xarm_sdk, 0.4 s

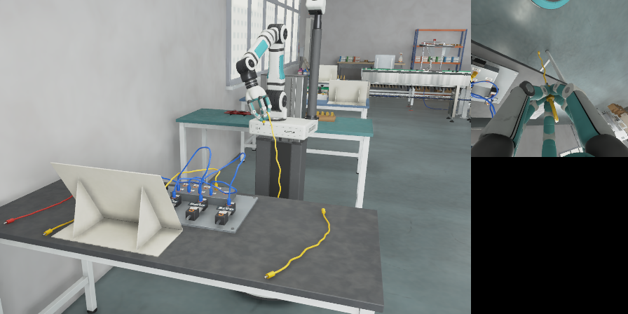R 449 91 1146, 3 39 -92, 14 91 39, 10, tips 0 -10 145, 10 -4 147, 8 11 146, -9 11 146, -12 -3 147. Base. Camera 2151 761 1499, -86 -41 -29, -43 90 1
arm.set_servo_cartesian([449.0, 90.7, 1146.2, 156.9, -1.8, 171.7])
arm.set_gripper_position(51)
arm.move_thumb(0.0, -10.5, 144.8)
arm.move_index(10.4, -3.5, 146.7)
arm.move_middle(8.0, 10.7, 146.4)
arm.move_ring(-9.3, 11.1, 146.4)
arm.move_little(-12.0, -3.5, 146.6)
base.move(0.0, 0.0, 0.0)

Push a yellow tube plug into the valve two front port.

arm.set_servo_cartesian([495.6, -11.4, 1050.3, 156.4, -1.0, 174.9])
arm.set_gripper_position(117)
arm.move_thumb(-3.0, 11.5, 128.7)
arm.move_index(-23.0, 7.2, 117.8)
arm.move_middle(-15.7, -17.5, 116.4)
arm.move_ring(15.7, -15.9, 116.4)
arm.move_little(16.1, 6.5, 125.4)
base.move(0.3, 0.1, 0.0)
